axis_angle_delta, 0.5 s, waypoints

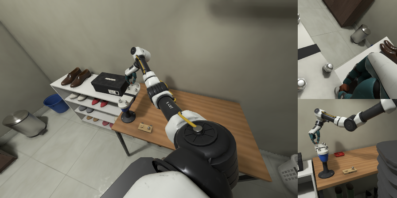R 583 -437 218, 0 0 -100, 61 79 0, 4, tips 15 34 124, 16 61 125, 7 46 62, -10 42 56, -22 42 51. Base. Head -47 45. Camera 56 -65 687, 47 -51 -72, -73 -68 1

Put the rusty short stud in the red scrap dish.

position: 0.3 -3.6 1.7; rotation: -0.12 -0.45 -0.88 13.6; gripper: 0.0; thumb: 0.1 1.1 -0.3; index: 0.1 -1.0 -0.3; middle: 0.0 -0.1 0.1; ring: 0.0 0.0 0.0; little: 0.1 -0.1 0.1
base: 0.0 0.0 0.1
head: 0.1 0.0
